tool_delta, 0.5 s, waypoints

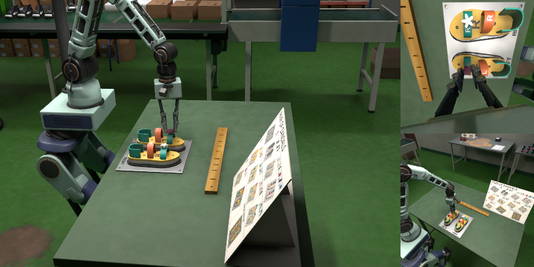R -130 700 1521, 0 100 0, -99 0 -14, 23. Base. Camera 1616, -1 43 90, 100 3 0

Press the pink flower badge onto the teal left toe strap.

R500500518500500500490
